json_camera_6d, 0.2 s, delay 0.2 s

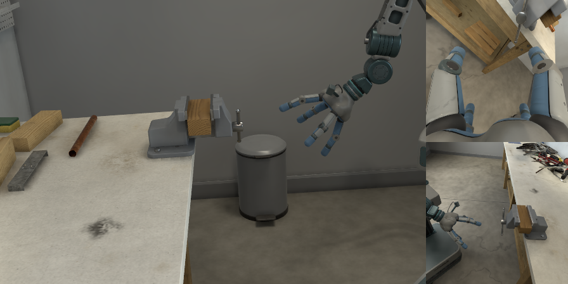R 269 -36 1624, -73 63 28, 3 -38 93, 160, tips 0 -93 158, 93 0 158, 0 93 158, -93 0 158. Camera 1389, -7 -93 -37
{"arm": {"position": [0.269, -0.036, 1.624], "rotation": [-0.687, -0.681, -0.254, 0.030, -0.376, 0.926], "gripper": 0.160, "thumb": [0.000, -0.093, 0.158], "index": [0.093, 0.000, 0.158], "middle": [0.000, 0.093, 0.158], "ring": [-0.093, 0.000, 0.158]}}

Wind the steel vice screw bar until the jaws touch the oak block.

{"done": true}
